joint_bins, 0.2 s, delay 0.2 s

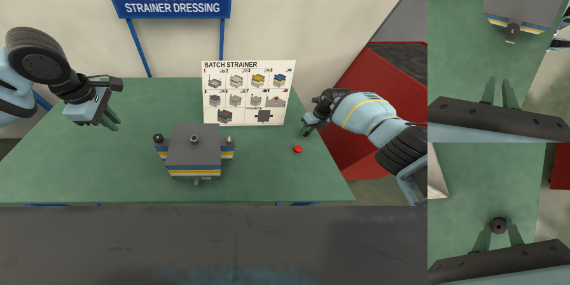R joints 89 38 -79 40 -98 76 -8, 605 -459 17, 0 0 -100, 16 -99 0, 33. L joints 101 62 -70 118 85 -97 -36, 452 303 245, 15 -1 -99, -99 -1 -15, 16. Torso joints 461. Base. Head 0 54. Camera 152 0 568, 58 0 -81, 0 -100 0

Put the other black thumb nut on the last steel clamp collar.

132 133 128 138 128 133 133 0 128 128 128 128 128 128 128 37 128 128 128 128 128 128
